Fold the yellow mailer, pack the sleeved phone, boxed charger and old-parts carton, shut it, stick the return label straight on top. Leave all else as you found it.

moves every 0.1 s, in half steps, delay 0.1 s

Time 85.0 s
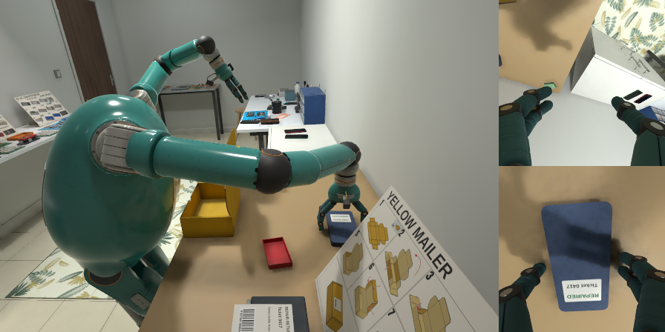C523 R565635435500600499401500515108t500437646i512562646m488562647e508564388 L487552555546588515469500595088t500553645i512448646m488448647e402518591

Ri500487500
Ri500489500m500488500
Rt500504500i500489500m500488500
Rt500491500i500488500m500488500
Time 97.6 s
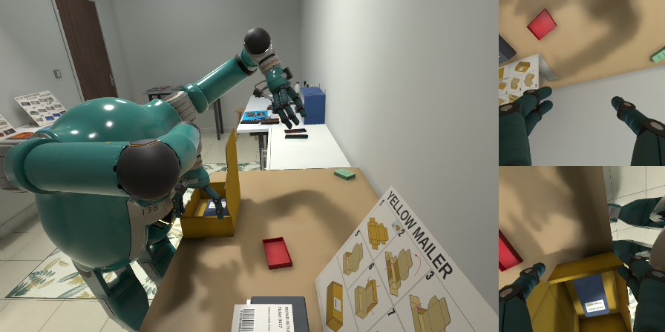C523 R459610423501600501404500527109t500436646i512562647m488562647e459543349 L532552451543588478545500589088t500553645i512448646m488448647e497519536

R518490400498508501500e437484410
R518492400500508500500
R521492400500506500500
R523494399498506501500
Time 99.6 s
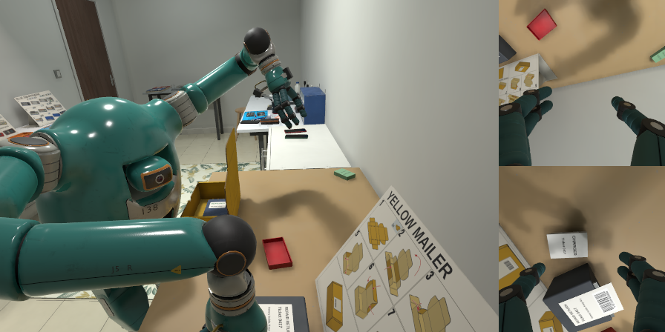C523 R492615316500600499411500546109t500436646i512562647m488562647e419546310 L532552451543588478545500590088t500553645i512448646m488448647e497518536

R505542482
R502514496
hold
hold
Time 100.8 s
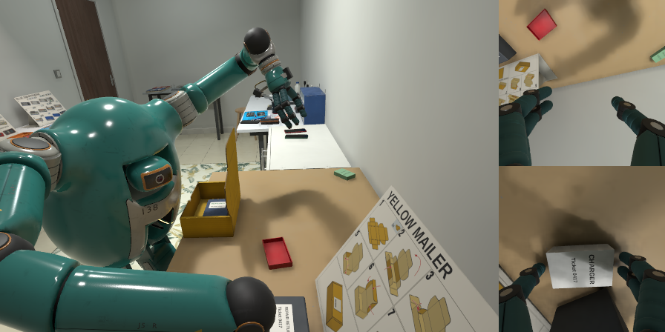C523 R496634312500600499411500547109t500436646i512562647m488562647e424556313 L532552451543588478545500589088t500553645i512448646m488448647e497518536

Rt500513500i500489500m500489500
hold
Rt500509500i500490500m500489500
Rt500504500i500489500m500489500
R500500500500498500500t500503500i500489500m500489500
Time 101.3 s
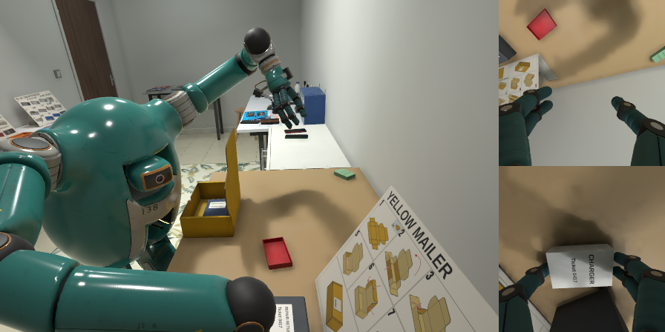C523 R496634312500600499411500547086t500448646i512552647m488551647e424556313 L532552451543588478545500590088t500553645i512448646m488448647e497518536

Rt500495500i500489500m500501500
R500500500500500500500t500499501i500501500m500500499
Rt500507501i500499500m500497500
Rt500515500i500497499m500491499
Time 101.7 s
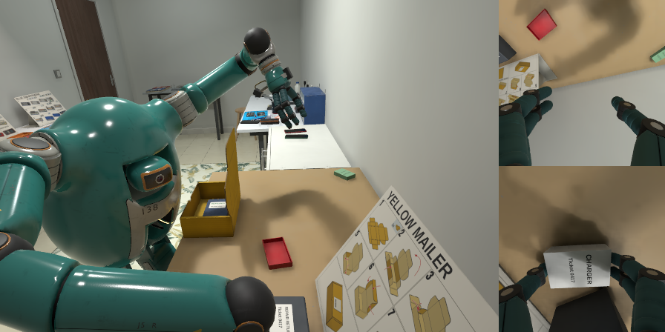C523 R496634312500600499411500546084t500445646i512545647m488547647e424556313 L532552451543588478545500589088t500553645i512448646m488448647e497518536

Ri500494500m500491500
Rt500515499i500488499m500486499
hold
Ri500488499m500485499
Rt500514499m500486499
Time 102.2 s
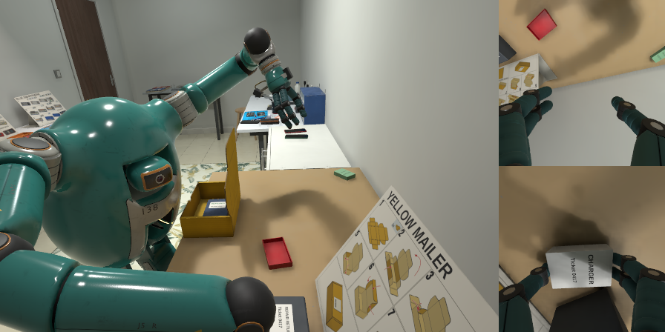C523 R496634312500600499411500546079t500450646i512546647m488546646e424556313 L532552451543588478545500590088t500553645i512448646m488448647e497518536

R500492500
R498456504e494470494
R491416508500498500500e483448489
R473406525500494500500
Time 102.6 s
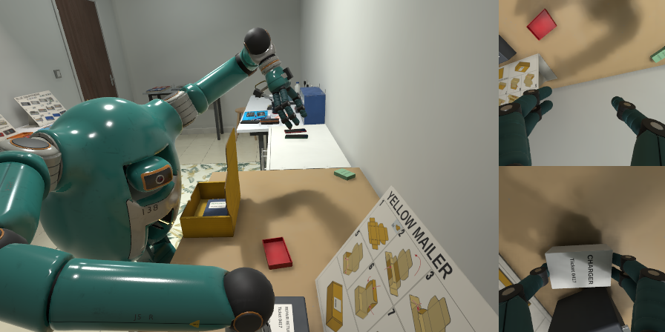C523 R495628313500600499411500546079t500449646i512545647m488545646e423554312 L533552451543588478545500589088t500553645i512448646m488448647e497518536

R455416541500492500500
R448424548500490500500
R446426549501490502500
R446426552501490502500
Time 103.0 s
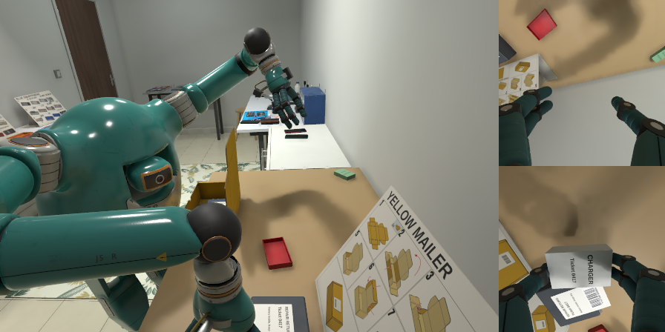C523 R486609322500600499408501540079t500449645i512545646m488545646e415543308 L532552451543588478545500589088t500553645i512448646m488448647e497518536

R446426552501490502500
R444426553501490502500e462458496
R444426553501490502500e463460498
R446426552501490502500e467462500
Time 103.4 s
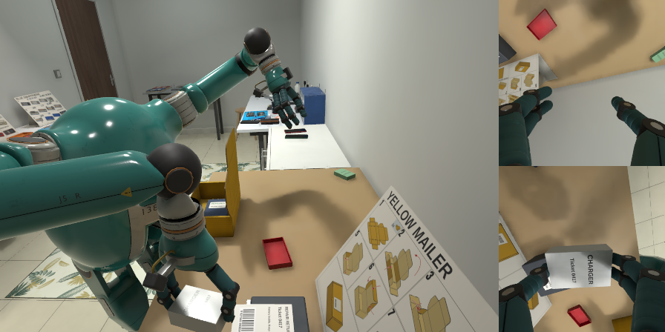C523 R474593333500600499406501533079t500449645i512545646m488545646e406535307 L532552451543588478545500589088t500553645i512448646m488448647e497518536

R447428551501490502500
R448428555501490502500
R449430562503490501500
R456438572503490501500
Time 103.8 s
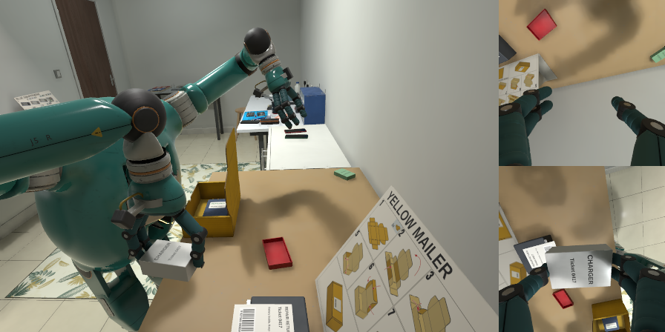C523 R462577345500600499403500526079t500449645i512545646m488545646e399527307 L532552451543588478545500589088t500553645i512448646m488448647e497518536

R465448582500492500500
R478460591501492502500e545468521
R488470599501492502500e561464527
R496480603
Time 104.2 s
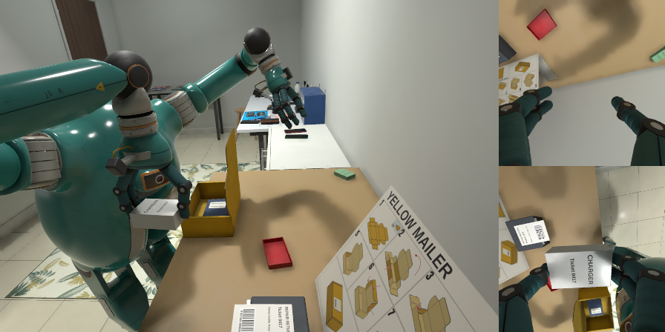C523 R456567364500600500402500520079t500449645i512545646m488545646e403520310 L532552451543588478545500590088t500553645i512448646m488448647e497518536

R502488606501496502500
R507494605501496502500
R508496604502496499500e583474561
R507496605502496499500e575470568
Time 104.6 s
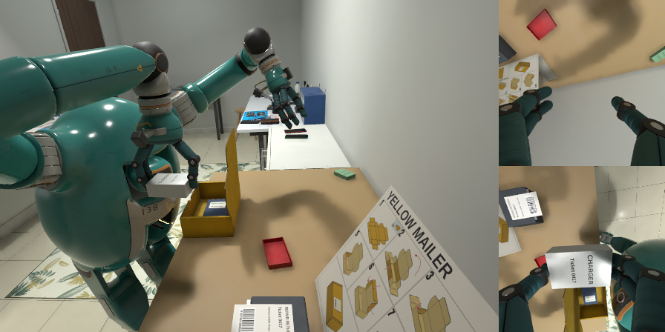C523 R456565384500600499401500517079t500449645i512545646m488545646e421514320 L532552451543588478545500590088t500553645i512448646m488448647e497518536

R507496605e574472576
R508496604501496502500e569474584
R510498603e562478584
R509500606502496499500e555480591
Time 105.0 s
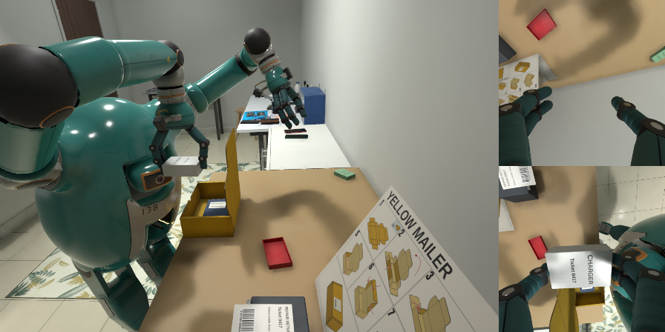C523 R458564410499600500401499514079t500449645i512545646m488545646e437508336 L532552451543588478545500590088t500553645i512448646m488448647e497518536

R508506604e548486593
R508518600502496499500e543494589
R507534595502496499500e542504590
R505552585502496499500e536514581
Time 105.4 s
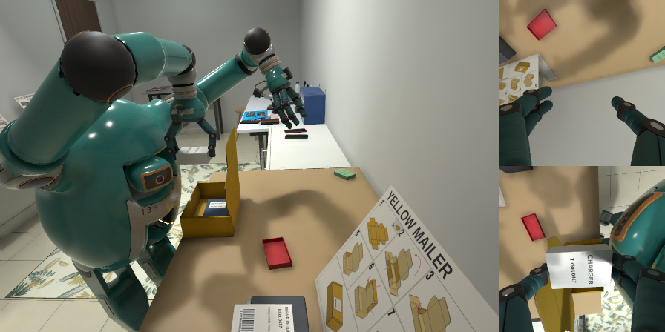C523 R461567433500600500401500511079t500449645i512545646m488545646e449505357 L532552451543588478545500590088t500553645i512448646m488448647e497519536

R503572570502496499500
R503586553502496499500
R502592539
R501598531500498500500e525544539
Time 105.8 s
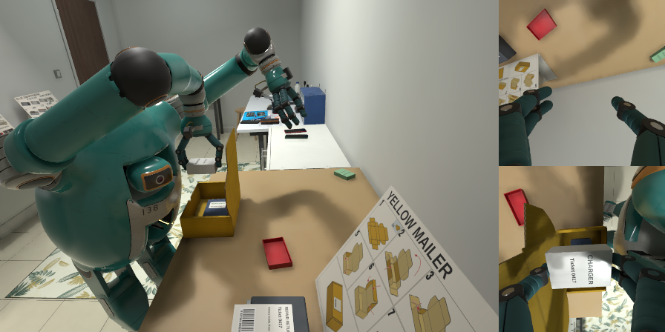C523 R462583447500600500400500509079t500449645i512545646m488545646e457511373 L533552451543588478545500590088t500553645i512448646m488448647e497519536

R501600528500496500500e522544541
R501600528e521550539
R499594524502498499500e518552536
R500556514502498499500
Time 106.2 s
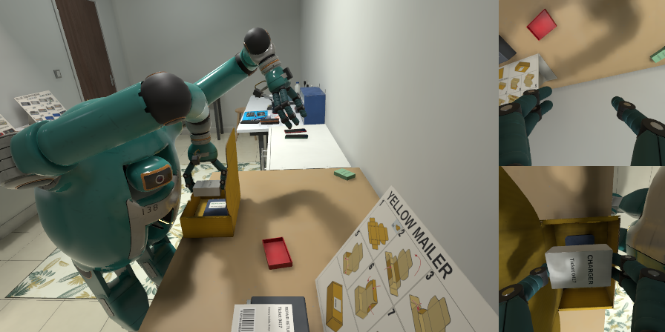C523 R462605454500600500400500507079t500449645i512545646m488545646e462522382 L532552451543588478545500590088t500553645i512448646m488448647e497518536

R499518503
hold
hold
R500536500
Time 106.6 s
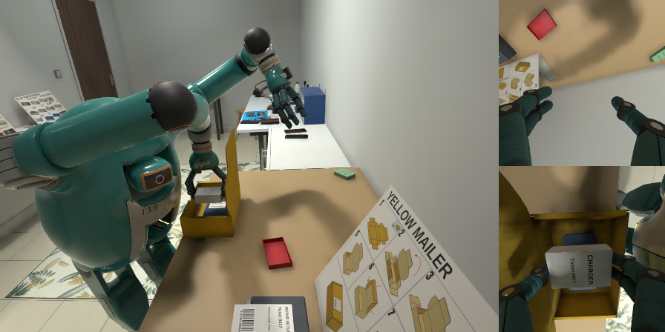C523 R462610455500600500400500506079t500449645i512545646m488545646e464526385 L532552451543588478545500589088t500553645i512448646m488448647e497518536

R499570498
R499574498
R500560500
R500546500e503520512
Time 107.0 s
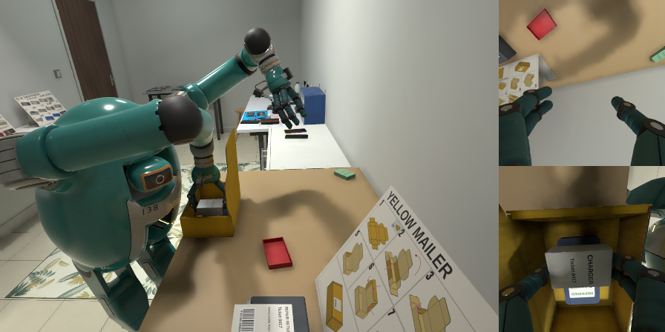C523 R462623455500600500400500506079t500449645i512545646m488545646e465533386 L533552451543588478545500590088t500553645i512448646m488448647e497518536

R499532498t500511500i500492500m500491500
R500516500t500504500i500497500m500497500
R500506500t500499500i500501500m500501500
Rt500498500i500502500m500502500
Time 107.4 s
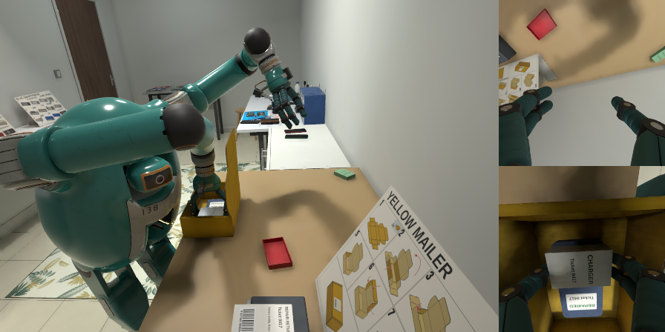C523 R462629455500600500400500506080t500448645i512546647m488546646e466537388 L532552451543588478545500590088t500553645i512448646m488448647e497519536

Rt500497500i500503500m500503500
Rt500496500i500504500m500504500
Rt500493500i500509500m500510500
Rt500496500m500508500
Rt500499500
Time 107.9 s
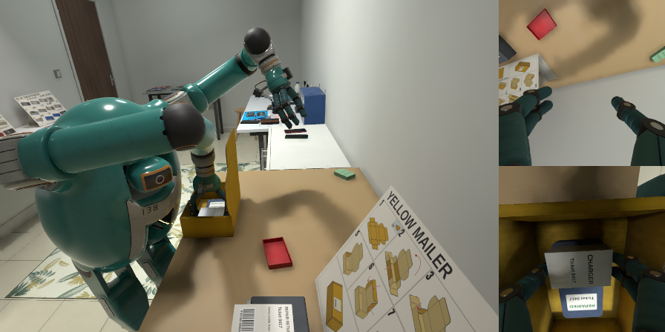C523 R462629454500600501400500506090t500443645i512551647m488551647e466537388 L532552451543588478545500590088t500553645i512448646m488448647e497519536

hold
hold
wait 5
R500456500 L521522525499484503500t500506500i500494500m500494500
R499414498499502498500t500507500i500496500m500496500 L541544548499468506500
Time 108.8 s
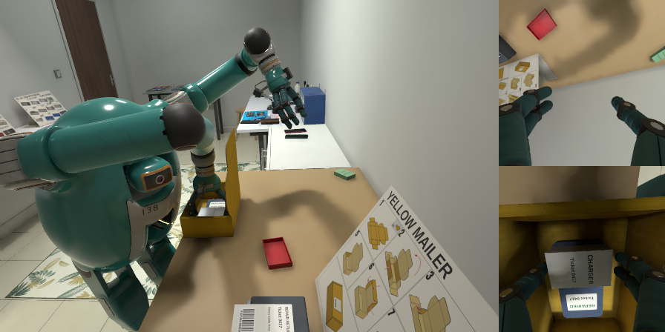C523 R462629454500600500400500506096t500442645i512556647m488556647e466537388 L532552451543588478545500590088t500553645i512448646m488448647e497519536

R500400488498506497500t500515500i500488500m500488500 L548554559498462508500
R499410472498510494500i500488500m500488500e482432464 L548554559498464508500
R496426446497516488500t500508500i500488500m500488500 L551556560498464508500
R495442422495520484500i500488500m500488500 L553558563499464506500
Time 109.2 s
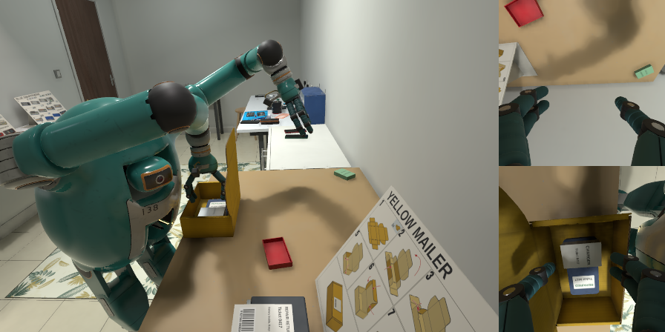C523 R461610451503600500401503510076t500454646i512547647m488547646e463524382 L542563463542590488520503598099t500559645i512443646m488443647e495522541

R500460409496520486500t500502500i500488500m500488500 L553562566499466506500
R510468405497518488500t500504500i500488500m500488500 L555562567499468506500
R516478404496514491500t500508500i500488500m500488500e464468419 L555562567499472506500
R519484401496512491500t500512500i500495500m500495500 L555562567499476506500
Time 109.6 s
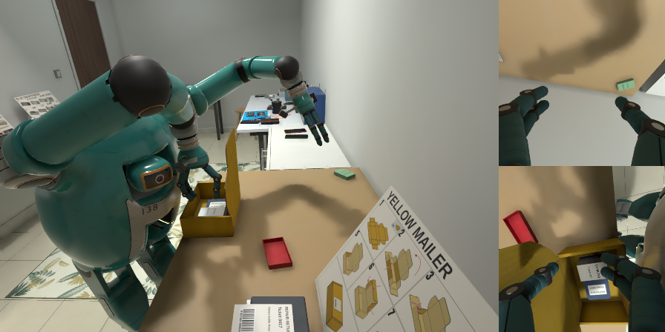C523 R462600433514599496404514524059t500458646i512534647m488534647e457513366 L554576478540592498494505600099t500559645i512443646m488443647e494525544

R519486401497510492500t500512500i500495500m500495500 L555560569501478504500
R521488400497508495500t500501500m500498500 L555560569499478503500
R524490401497508495500t500504499i500493499m500493499 L555562567499480503500
R523492404497508495500i500499500m500499500 L555560569499480503500e513512491
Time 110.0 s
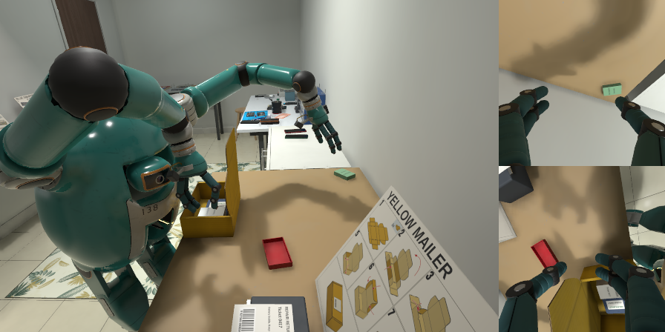C523 R466596411519598493407521531041t500469646i512527647m488527647e447510347 L566590493536593504476505597099t500559645i512443646m488443647e494529545

R523492404498508494500t500509498i500496499m500497499 L554558572499480503500e514508488
R524490401498508494500t500502500i500502500m500502500 L554554572499482503500e517512486
R521490400497508495500t500502500i500499500m500498500 L554554572499484503500e523524485
R518490400497508495500t500499501i500502500m500502500 L556552578499484503500e525530479
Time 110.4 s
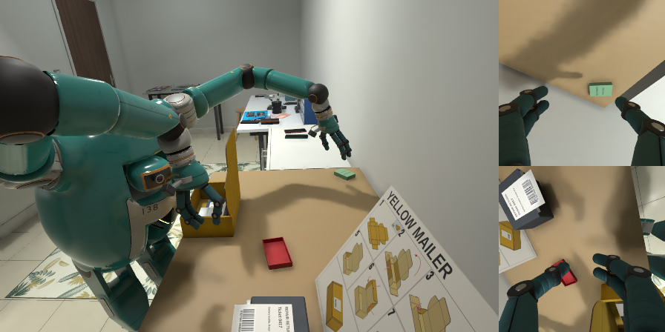C523 R471594389523597491410525537033t500474644i512524646m488524646e433511329 L578603508532594509462504593099t500559645i512443646m488443647e497532542

R514488400498508494500m500501501 L557550580499484503500e529530474
R506484403498508494500 L553550573499484503500
R492480403497506495500 L538562554501488502500
R481480412497506495500 L522570534500494500500
